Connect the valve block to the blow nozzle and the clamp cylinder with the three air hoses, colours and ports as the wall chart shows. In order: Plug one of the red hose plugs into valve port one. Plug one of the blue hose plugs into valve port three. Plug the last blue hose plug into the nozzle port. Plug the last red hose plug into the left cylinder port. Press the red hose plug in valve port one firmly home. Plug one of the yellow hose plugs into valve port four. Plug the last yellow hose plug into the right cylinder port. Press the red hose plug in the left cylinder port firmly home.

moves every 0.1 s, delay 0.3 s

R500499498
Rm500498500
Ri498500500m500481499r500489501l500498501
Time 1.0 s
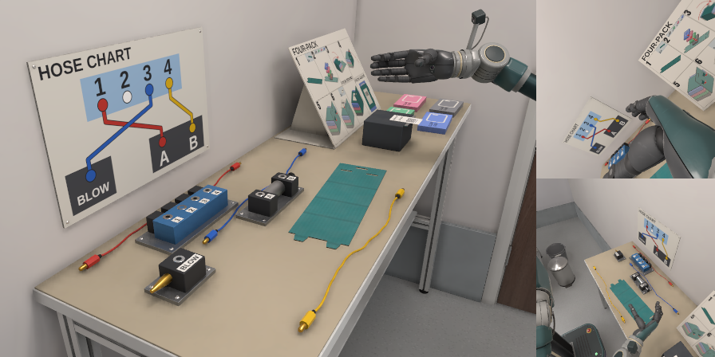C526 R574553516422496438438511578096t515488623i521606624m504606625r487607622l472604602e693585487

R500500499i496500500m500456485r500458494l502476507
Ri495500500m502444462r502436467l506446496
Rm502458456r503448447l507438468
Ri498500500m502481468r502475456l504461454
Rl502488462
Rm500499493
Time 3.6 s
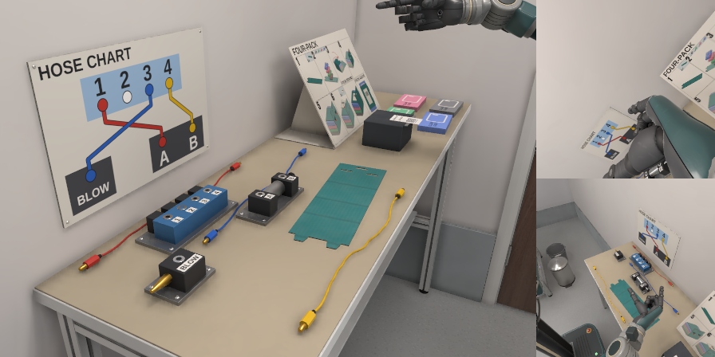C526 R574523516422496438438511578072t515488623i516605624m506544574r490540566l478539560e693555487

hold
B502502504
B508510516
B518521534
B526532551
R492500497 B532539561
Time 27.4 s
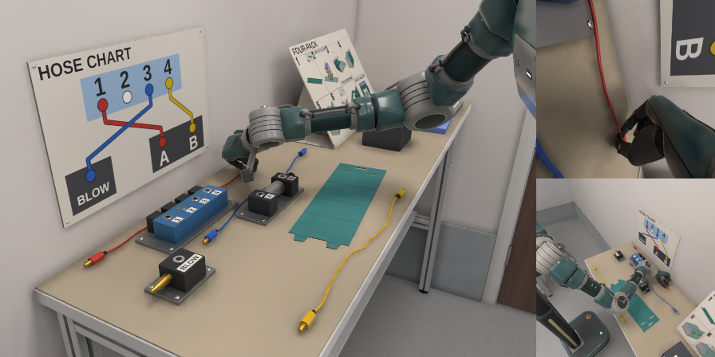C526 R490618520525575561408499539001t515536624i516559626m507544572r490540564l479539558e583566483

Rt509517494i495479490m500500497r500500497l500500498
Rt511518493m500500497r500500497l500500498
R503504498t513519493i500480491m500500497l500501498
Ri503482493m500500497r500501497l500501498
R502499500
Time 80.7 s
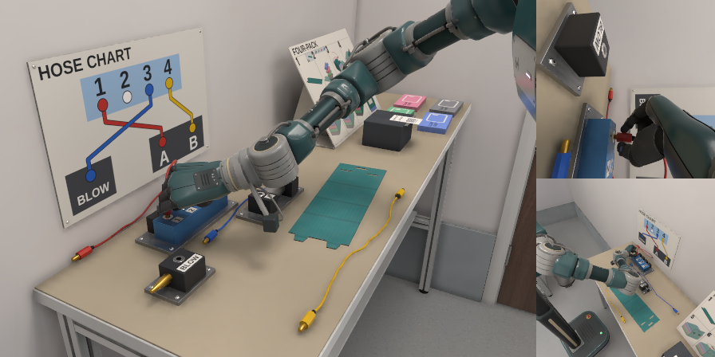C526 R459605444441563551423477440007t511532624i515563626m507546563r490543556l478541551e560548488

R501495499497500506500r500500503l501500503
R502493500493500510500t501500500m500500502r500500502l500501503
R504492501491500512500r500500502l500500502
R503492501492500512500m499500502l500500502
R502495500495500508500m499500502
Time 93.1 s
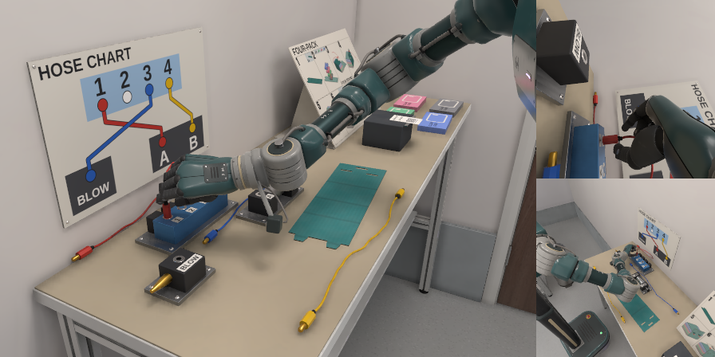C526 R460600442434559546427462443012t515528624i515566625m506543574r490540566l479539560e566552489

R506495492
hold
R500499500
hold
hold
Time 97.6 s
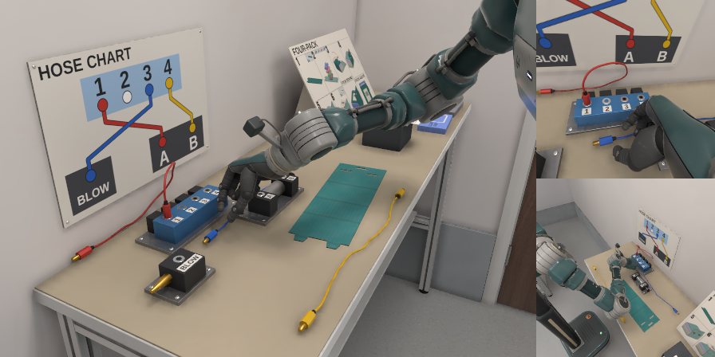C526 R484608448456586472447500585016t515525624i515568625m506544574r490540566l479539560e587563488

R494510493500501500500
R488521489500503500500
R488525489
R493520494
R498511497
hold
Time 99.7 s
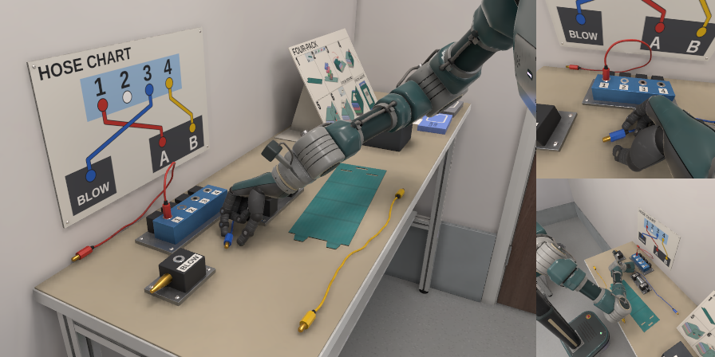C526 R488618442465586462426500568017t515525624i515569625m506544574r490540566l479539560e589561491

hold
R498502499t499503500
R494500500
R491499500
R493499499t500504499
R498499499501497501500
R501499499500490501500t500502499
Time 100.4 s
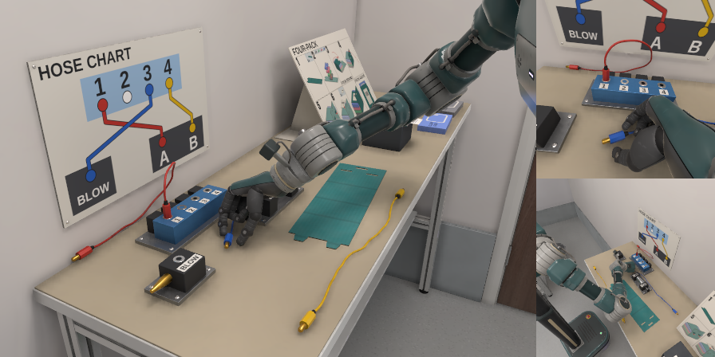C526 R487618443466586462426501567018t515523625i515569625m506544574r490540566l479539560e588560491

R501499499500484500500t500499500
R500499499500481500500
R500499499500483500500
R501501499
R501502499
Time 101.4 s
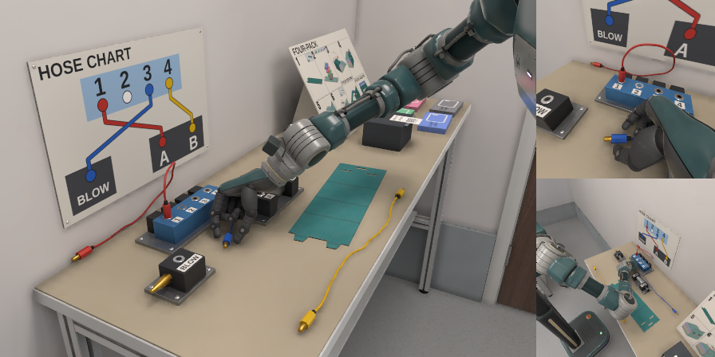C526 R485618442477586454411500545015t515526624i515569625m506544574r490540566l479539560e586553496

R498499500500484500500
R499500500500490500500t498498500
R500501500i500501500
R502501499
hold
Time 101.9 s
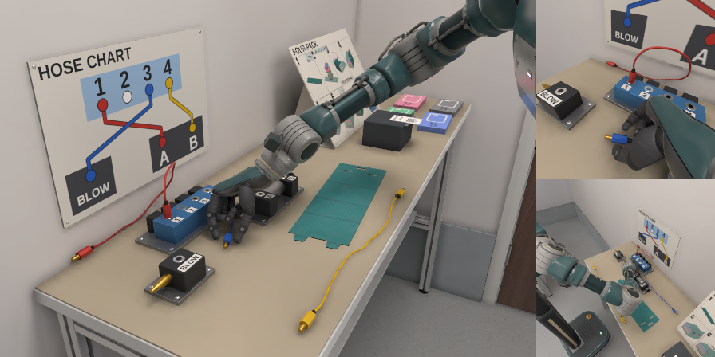C526 R485618442488586450403500525015t516525625i515568625m506544574r490540566l479539560e580546499

Rt498503500i500497500
Rt499506500i500495500
hold
Rt499507500i500494500
Rt498508499i500494500
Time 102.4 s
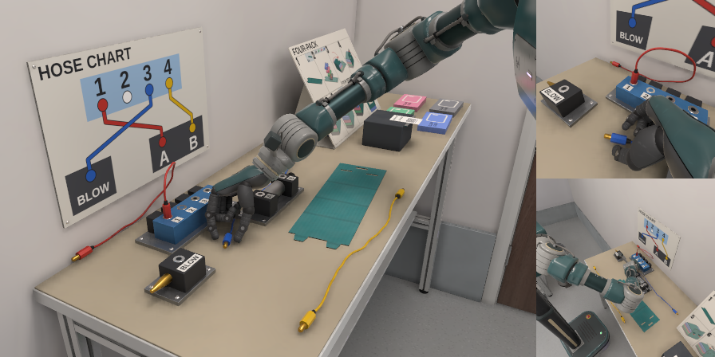C526 R484618442489585449402500521016t516525625i515568626m506544574r490540566l479539560e579544500

Rt498508499i500494500
Rt499509499i501494500
Rt499508499i501494500
Rt499503499
Rt499511497i501491497m500500499r500500499l500500499
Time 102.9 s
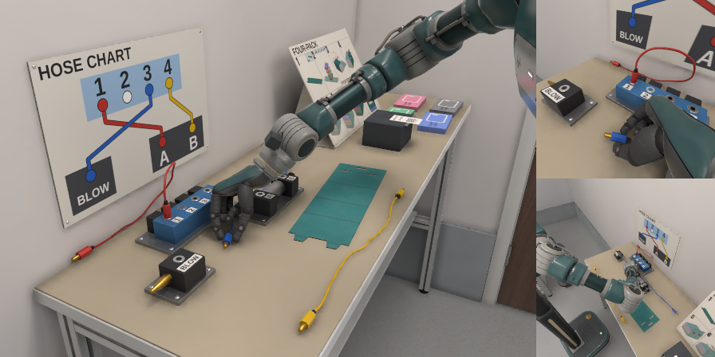C526 R485618442489585449402501521006t517531625i516560626m506544574r490540566l479539560e579544500

Rt500518493i503484493m500500497r500500497l501500498
Rt501525491i504479490l501500497
Rm501500497r500500497
Ri504479491m501500497r500500497l501500497
Rm500500497r500500497
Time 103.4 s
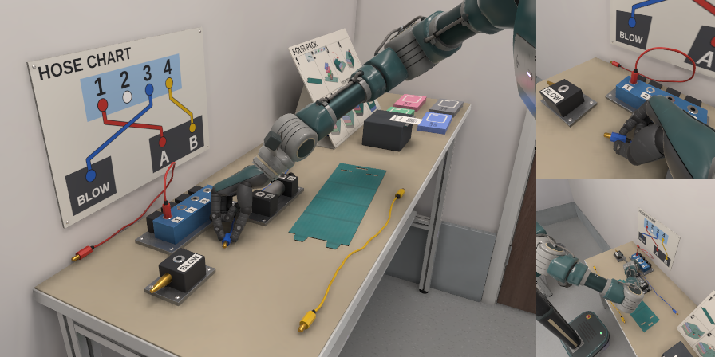C526 R485618443489586449402500521002t517533625i516556626m506544572r490540564l479539558e579544500

Rm500500497r500500497l500500498
Rm500500497r500500497l500500498
hold
Rm500500497r500501497l500501498
hold
Rm500500497
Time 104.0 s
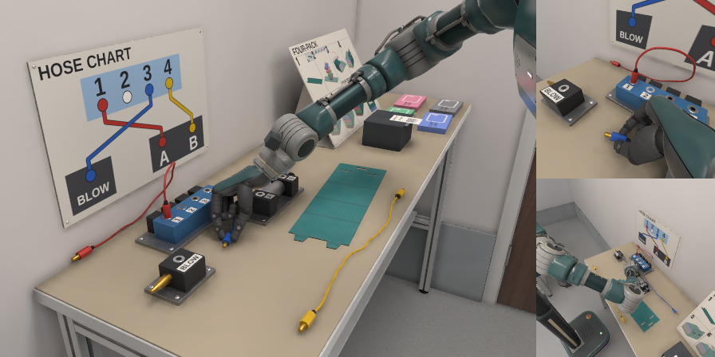C526 R485618443489586449402501521002t517533625i516556625m507544567r490540559l479539553e579544500

R500497498
R500492498m500501498r499501499l500501499e499494503
R500483499t501520493i504482493e500489506
R501478499t500514496i502488496e501487507
R501483498t500512496i501490496r500502499l500501499
Ri498489496
Rt502511497
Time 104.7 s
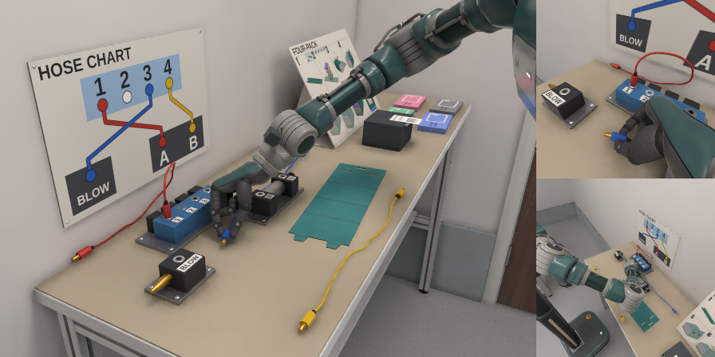C526 R484615443489586450402500522002t516534625i517557626m507545563r490542556l478541551e579542501

hold
R500498499501499500500t502513496i502487495
R499490499506496500500t502516495i503485494
R498482499512493499500
R498480499515492498500t502518494i503483494
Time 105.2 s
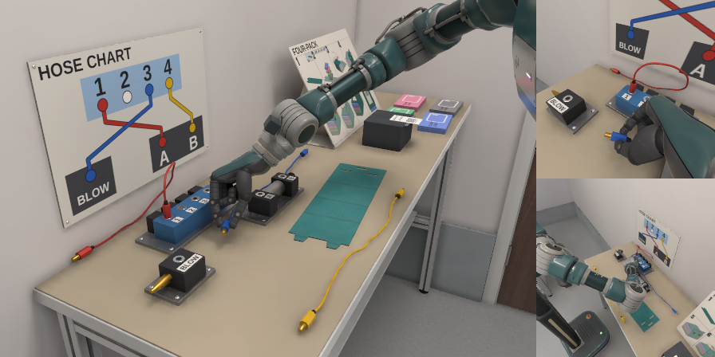C526 R485611442489586449402500522003t516534625i516558626m507545563r490543556l478542550e579540502

R498482500515492499500
R497484500515492499500t501516495i502485495
R496485501515491500500i502485494
R496486502515491500500
R496487503515492501500
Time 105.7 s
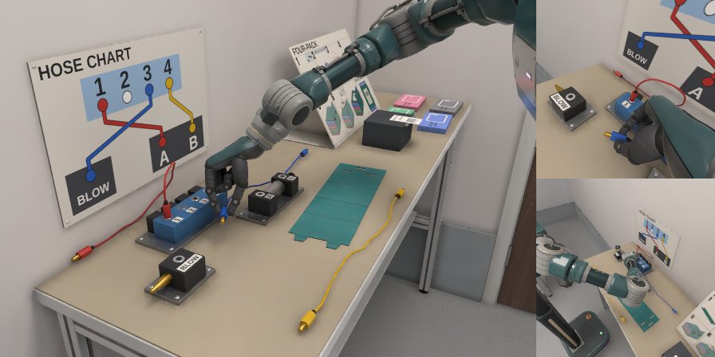C526 R484604444495594466401498511002t517534625i516557626m507545562r490543556l478542550e575534503

R495488502515492502500
R496489502515492502500
R496490503515492502500
R495490503515492503500
R495492503515492503500e492492499
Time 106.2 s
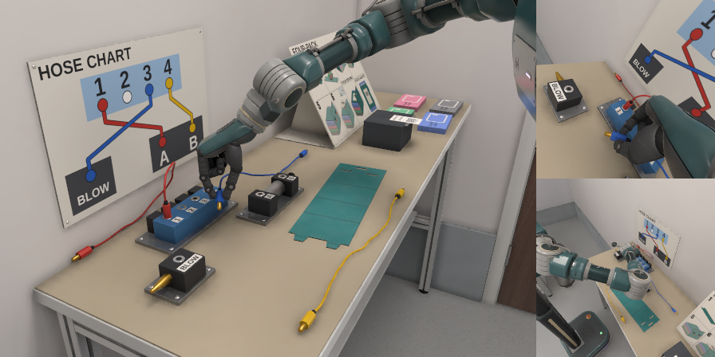C526 R481597446496600491400496495002t517534625i516557626m507545562r490543556l478542550e569529503

R496492504515492504500e493492499
R496492504515493505500
R496493504515493505500
R495494505515493506500
R495495505515493506500
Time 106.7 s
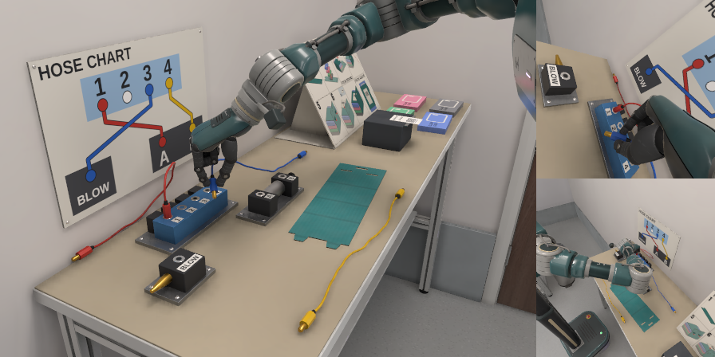C526 R478592450490598517402493479002t517534625i516557626m507545562r490543556l478542550e565525502

R495496506515493506500
R495497506515493507500
R494498507514493508500
R494500507514493508500
R494503509514493509500
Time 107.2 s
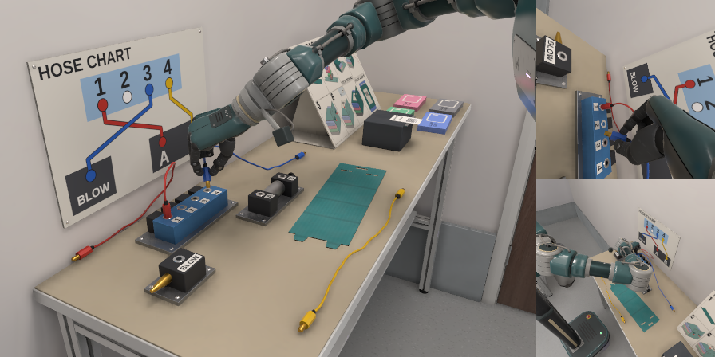C526 R475589454476588540407491465002t517534625i516557626m507545562r490543556l478542550e563525501

R494506508514493509500
R495510507514493509500
R496514506513493510500e502512497
R498518504513494510500
R500519502512494510500
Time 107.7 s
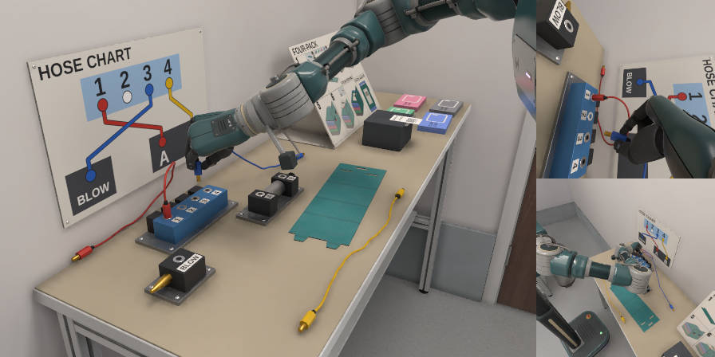C526 R470590459457571556414487450002t517534625i516557626m507545562r490543556l478542550e565528501

R501513499507496507500
hold
Rt501518494i503483494
R501499498t501516495i503485495
hold
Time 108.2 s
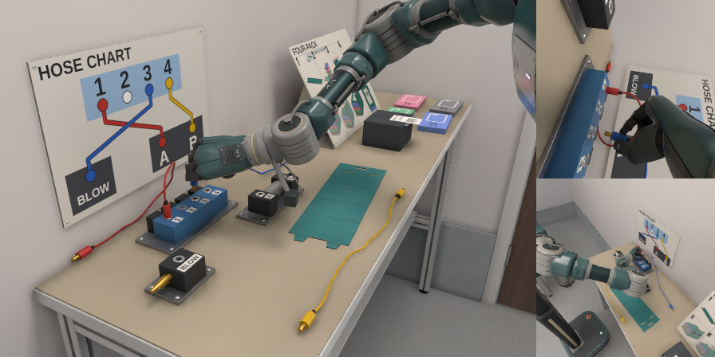C526 R468597462441550563422485439002t517534625i516557626m507545562r490543556l478542550e566536499

Ri502484494
hold
hold
hold
hold
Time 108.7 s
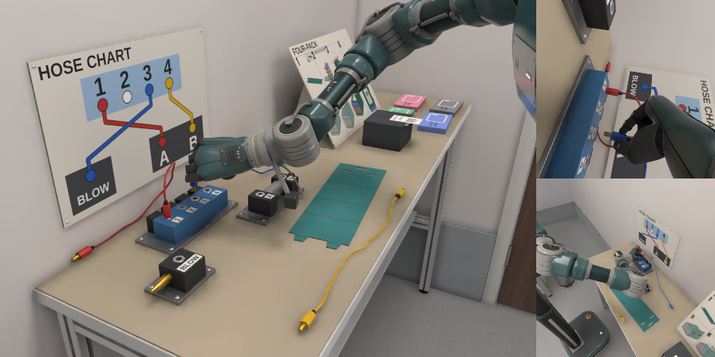C526 R468597462441550563422484439002t517534625i516557626m507545562r490543556l478542550e566536499

R500504499504500494500
R499508498507500489500
R499506497505500492500t501517494i503483493
R500501498502500497500t501516495i503484494
hold
hold
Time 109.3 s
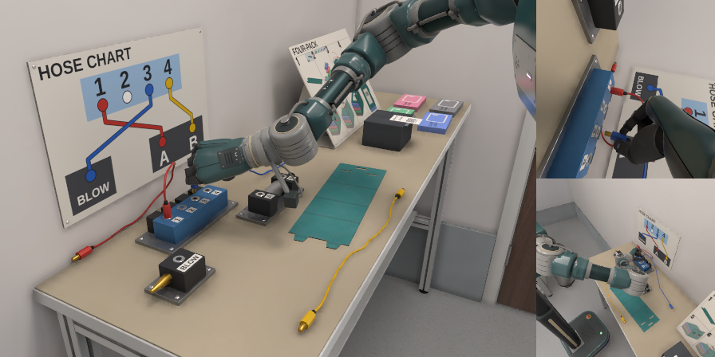C526 R468599462445551566421494438002t517534625i516557626m507545562r490543556l478542550e564535498

Rt500516495
hold
hold
hold
hold
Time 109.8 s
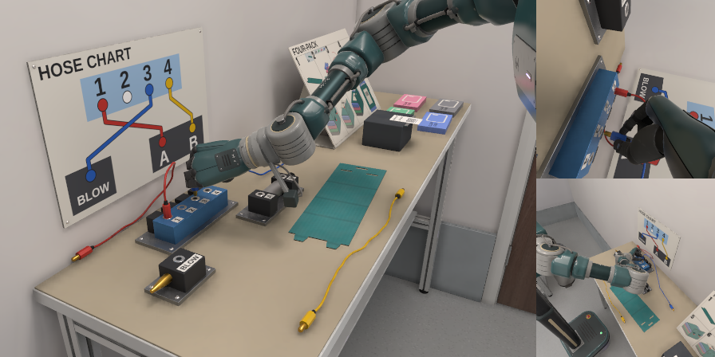C526 R468599462446552566421497438002t517534625i516557626m507545562r490543556l478542550e563534498

hold
hold
hold
R501501499500500499500
R500503500499500498500
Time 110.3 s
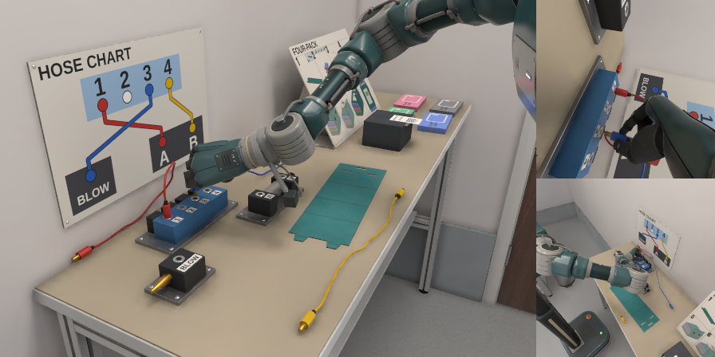C526 R468599461446552566421497438002t517534625i516557626m507545562r490543556l478542550e563534498

R500504499
R500504499
R501505499
R501504499
R501503498
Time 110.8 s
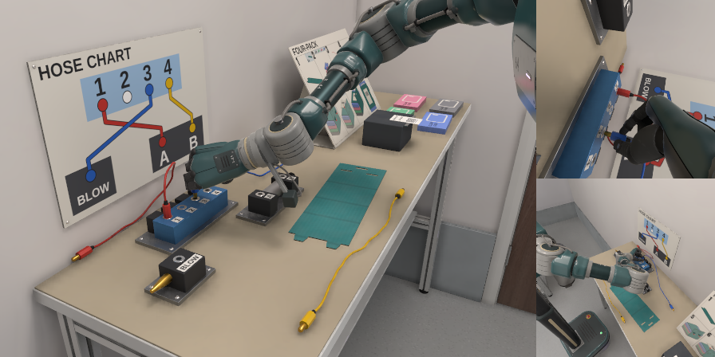C526 R468601462447553566421497438002t517534625i516557626m507545562r490543556l478542550e562534498

Rt501517494i503483493
Rt502520493i504480492
Rt503523491i504477490
Rt503526490i501473487
R501500501499500501500t503526486i498477486
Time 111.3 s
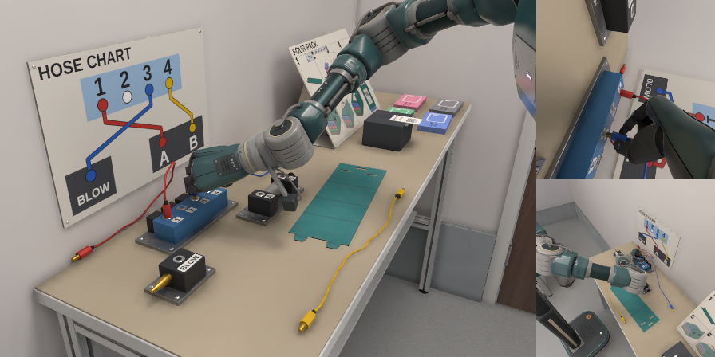C526 R468602461447553566421497438002t517534625i517557626m507545562r490543556l478542550e562536497

R502502501498500503500t506528485i504473483
R503504501497500505500t504498502i499503502m500498512r500497511l501497509
R503505500496500506500t505498503i499503502
R502504500496500505500i498507504r500498509
R501502499t508503500i500499500m499501502r500500502
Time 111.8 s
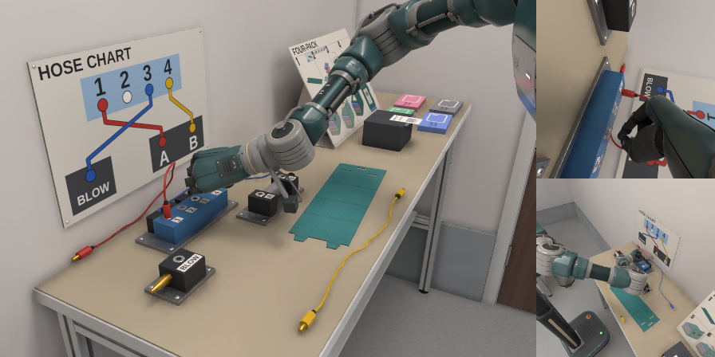C526 R468604462445553565421494439000t509546620i518545622m507545563r490543556l478542551e563536497

Rt507500501i499501501m500500497r500500497l501500497
Ri500501500l501500497
Ri500502501m500500497r500500497
R501498499t507499500i501502501m500500497r500500498
R505492502496504497500t506495501i500507502m500500499r500500499l500501500
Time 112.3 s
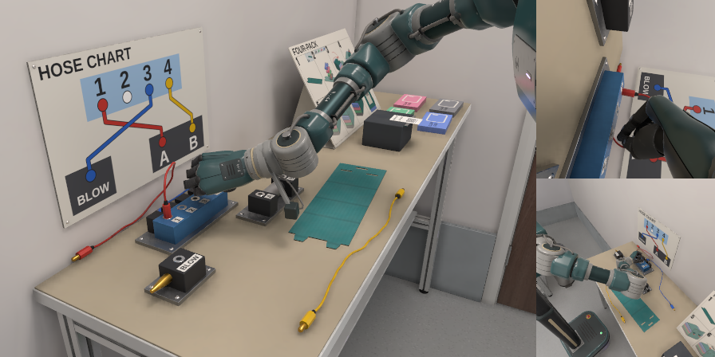C526 R469605462443553562422487439000t508545622i518546624m506543572r490540564l479539558e566539497

R510485506492509494500t505486502i499515503m500500502r500500502l500500501
R513484510489511492500t505480502i499523503m500500505r500501503l500500502
R513489513489512492500t504482501i498525502r500500502
R511492515489512492500t502490500i499512499r500500502l500500502
R509494515488512493500t501496500i499504498
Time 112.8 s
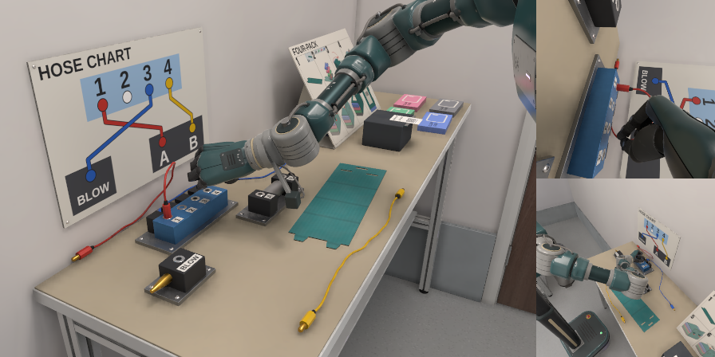C526 R472602464451561562417487446000t511538623i518552626m506543571r490540563l479539557e567537499

R508494515488512494500
R508495515488512495500i499500499
R509497515488512495500i499500500e507489506
R508497515488512495500t501501501i499499500
R507497515487512496500i499499500
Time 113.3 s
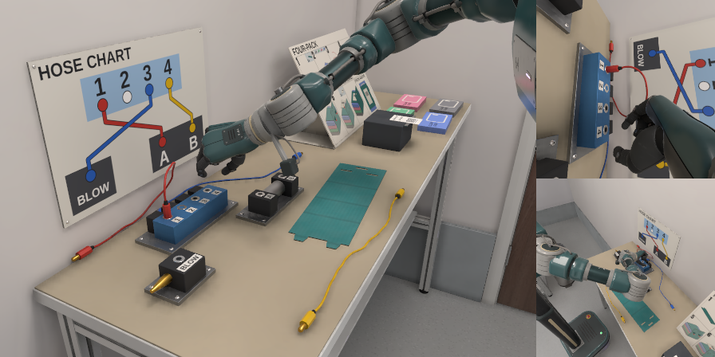C526 R477599472473579556406490468017t514524624i516569626m506543574r490540566l479539559e571531503

R507498514487512497500
R508498515488512498500
R507498514488512498500
R507498514488512499500
R507498514487513499500
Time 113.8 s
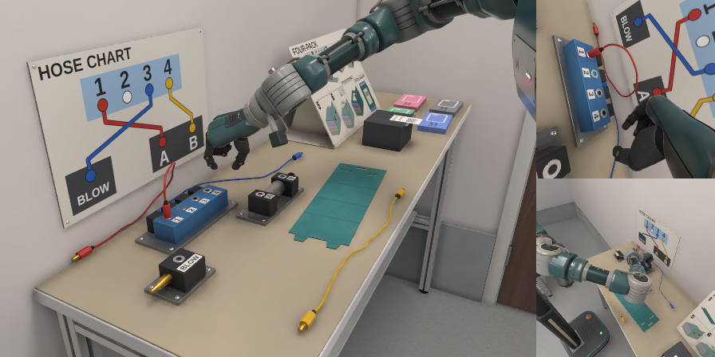C526 R482599480490591540401493491016t515525625i515569625m506543574r490540566l479539559e575526506

R508499515487513500500
R508500515488512501500
R508500514488512501500
R508500514488513501500
R507500514489513502500
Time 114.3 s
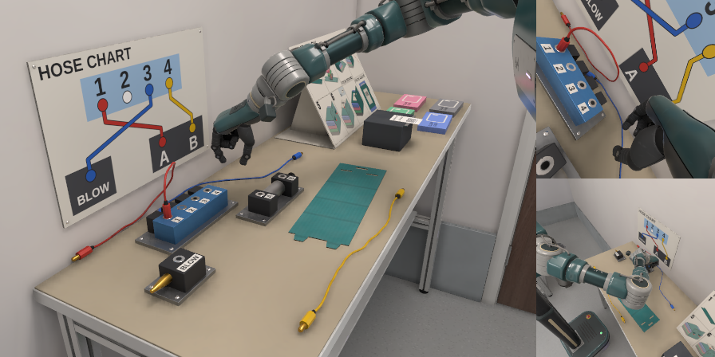C526 R485598488498598519401495515016t515525625i515569625m506543574r490540566l479539559e581524508

R508501514489513503500
R508501515489513504500
R509501515489512505500
R509501514489512505500e514494503
R509501514490513505500
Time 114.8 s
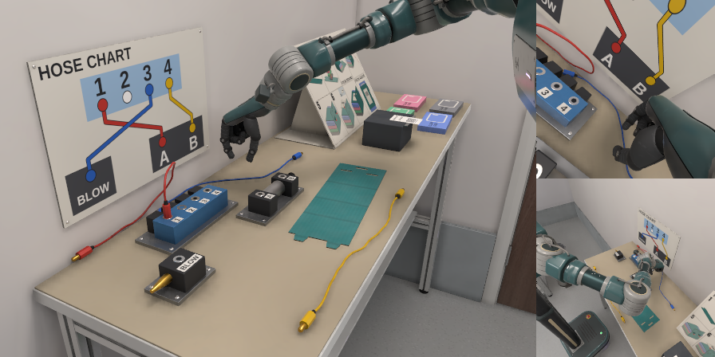C526 R489599495497600498408498538016t515525625i515569625m506543574r490540566l479539559e587523510

R508501515490513506500
R509503515491513507500
R510504515491513507500
R510503515491513507500
R509504516492513508500
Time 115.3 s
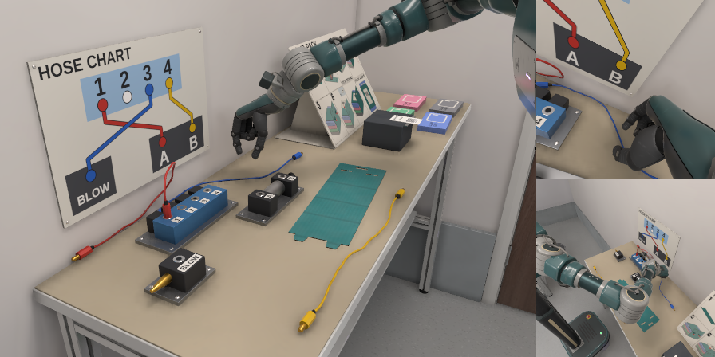C526 R492600503485597481419499558016t515525625i515569625m506543574r490540566l479539559e594522511

R509505516492513508500
R510507517492513508500
R509508517493513509500
R505513514494513509500
R502516510495512509500
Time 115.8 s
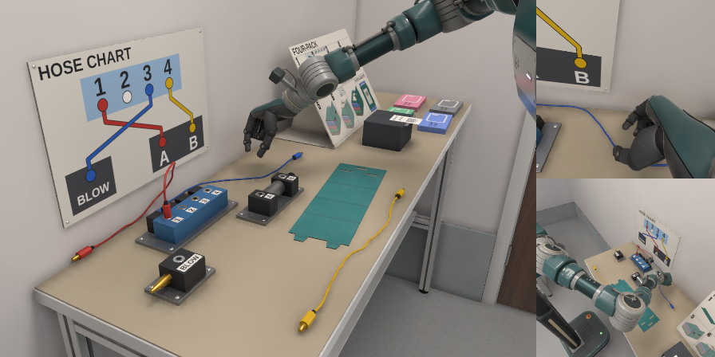C526 R496602512467590471435500576016t515525625i515569625m506543574r490540566l479539559e602522511

R500512504497507506500
hold
R500499499
hold
R499500498500501500500
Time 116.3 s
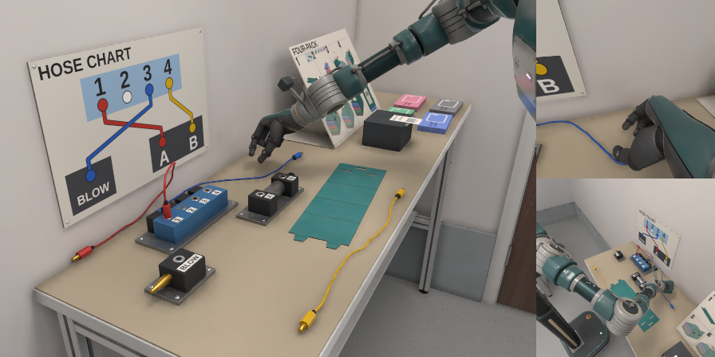C526 R497608518451582471450500586016t515525625i515569625m506543574r490540566l479539559e604527510

R487503491500505500500
R473507482500509500500
R464509476500511500500e467527490
R464510477501512500500e465527488
R475514483501508500500
R487518490
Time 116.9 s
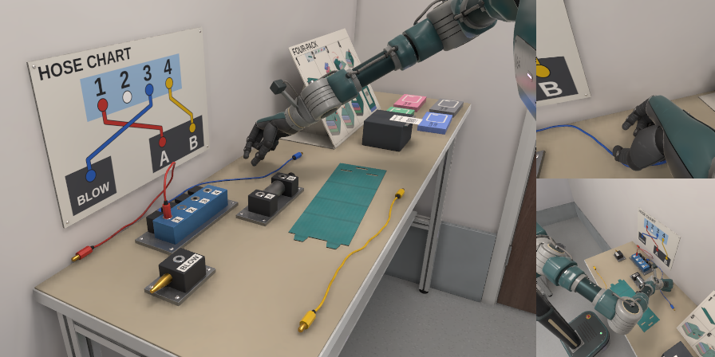C526 R491610514449582474455501589016t515525625i515569625m506543574r490540566l479539559e600532508

R496515498
R500510499
R501505498
R501503498
hold
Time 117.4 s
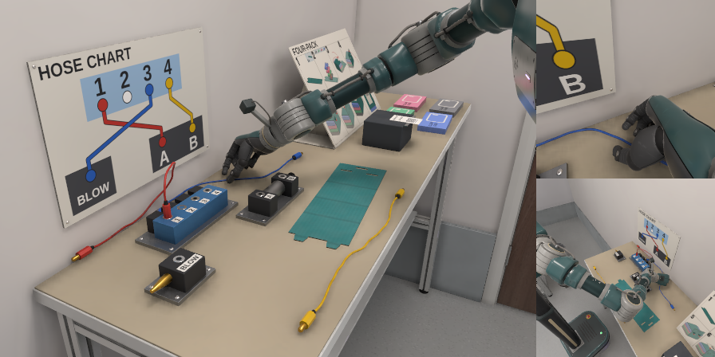C526 R479617508446582480465500594016t515525625i515569625m506543574r490540566l479539559e588543503

hold
Rt499506500i500495500
hold
Ri500494500
R500502499t499508499i500494500
Rt499508499i501494500
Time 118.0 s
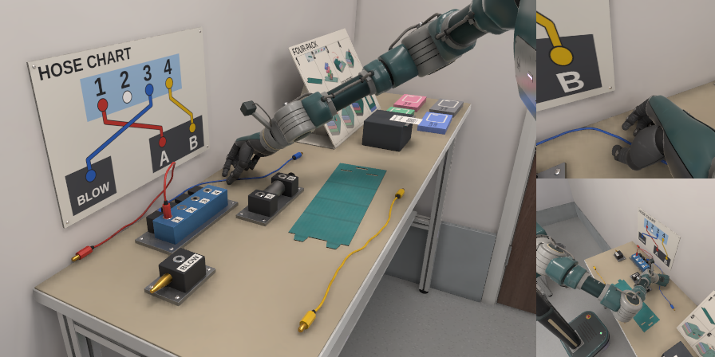C526 R480618508446582480465500594015t516526625i515568626m506543574r490540566l479539559e588543503

Rt499508499i501494500
Rt499507499i501494500
Ri500494500
Rt498506500i500494500
Rt498507499i500495499
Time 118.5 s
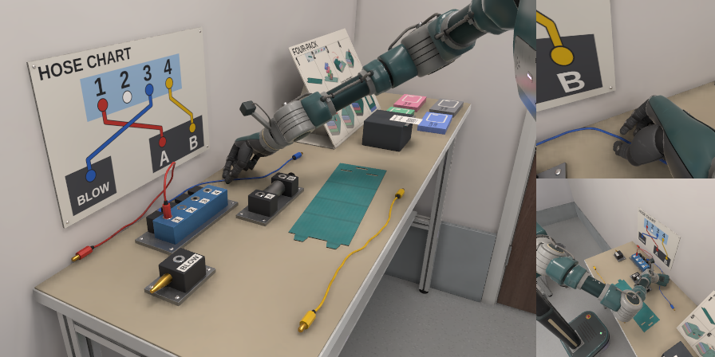C526 R479618508446582480465500594004t517532625i516558626m506543574r490540566l479539559e588543503

Rt498507499i501493498
Rt498508499
Rt498508499
Rt498509499
Rt498510499
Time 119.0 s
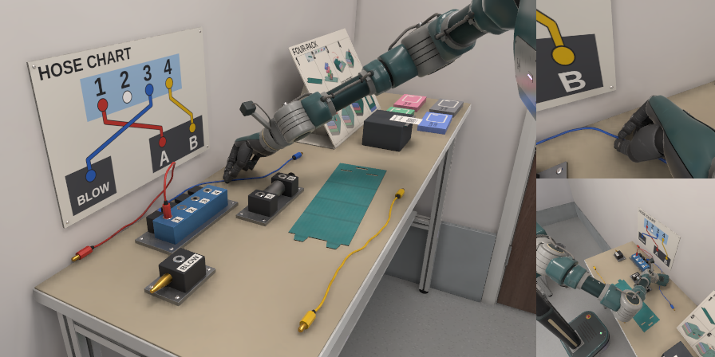C526 R479618507446582480465500594000t517536625i517550625m506543574r490540566l479539559e588543503

Rt498510498
hold
Rt498505497i500501500
Rt498505498
Rt499515494i502490496m500500498r500500498l500501499
